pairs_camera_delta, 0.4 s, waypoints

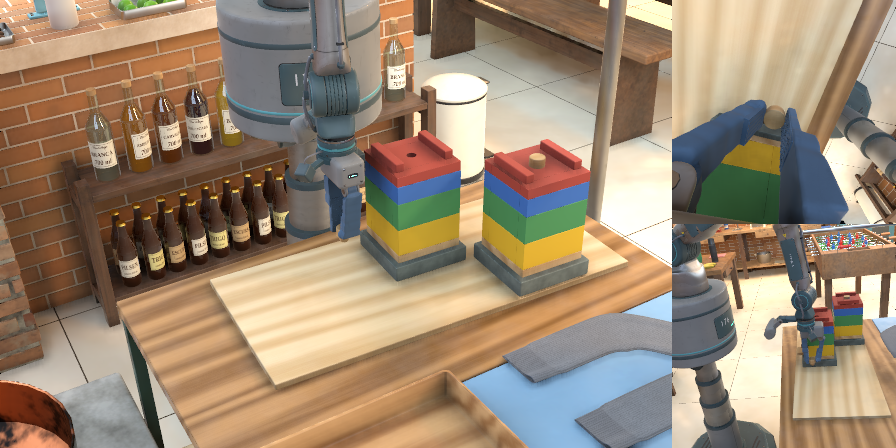R 8 1 1525, 5 85 52, -42 -45 79, 24. Camera 879, -5 -85 -52

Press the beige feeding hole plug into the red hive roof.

position x=+3 y=-136 z=-80 rotation rx=+0.2 ry=+0.0 rz=+0.0 grip=-23
